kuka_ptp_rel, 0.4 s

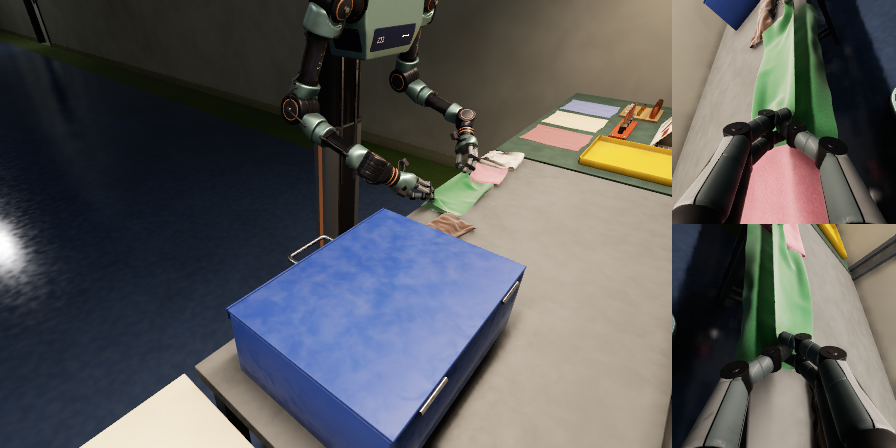R joints -22 10 96 71 -52 -47, 390 -127 857, 48 70 -53, 75 0 66, 0, tips 0 0 143, 12 2 146, -12 3 148. L joints -21 12 96 73 -53 -48, 390 136 858, 47 -71 -53, -75 0 -66, 0, tips 0 0 144, 12 0 146, -12 0 145. Torso joints 850. Base. Camera 911 -1158 1458, -56 63 -54, 74 67 0

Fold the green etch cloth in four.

R: PTP_REL {A1 -1.50, A2 0.02, A3 -0.22, A4 1.19, A5 0.78, A6 -1.93}
L: PTP_REL {A1 -1.67, A2 -0.02, A3 -0.03, A4 1.11, A5 0.78, A6 -1.91}
